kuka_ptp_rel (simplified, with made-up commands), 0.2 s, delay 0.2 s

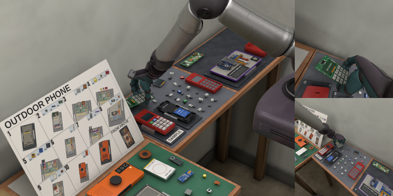R joints -38 58 -30 98 51 1 -6, 607 100 52, -1 0 -100, 95 -31 -1, 50, tips 15 15 124, 24 80 125, 6 80 125, -9 41 57, -21 40 52. Torso joints 762. Base. Camera -335 1189 1071, 52 -62 -58, -78 -63 -2

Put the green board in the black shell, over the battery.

PTP_REL {A1 -8.48, A2 7.90, A3 -9.16, A4 1.61, A5 -2.07, A6 12.66, A7 20.96}
GRIP(35.4)
SET_ring({ring_x 0.4, ring_y 1.7, ring_z -0.8})
SET_little({little_x -0.5, little_y 1.2, little_z -0.6})
